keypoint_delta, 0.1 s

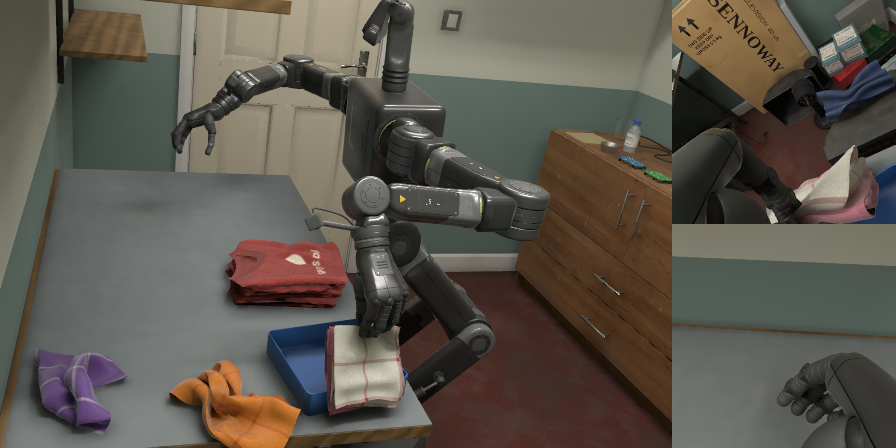R -297 615 1793, 3 82 -57, -100 -1 -6, 60, tips 15 9 125, 21 84 126, 4 85 125, -12 85 122, -28 87 109. L 136 636 1030, -2 100 5, -43 -6 90, 1, tips 15 -34 125, 21 -49 125, 8 -49 126, -13 -48 122, -27 -49 109. Base. Camera 784, 5 40 92, 99 -13 0

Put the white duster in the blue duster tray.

R500500500495500500504500500t500500500i500500500m500500501r500500500l501501500 L495511512498500502494500510t504463484i498518491m497510495r500501500l500500500 B500500500
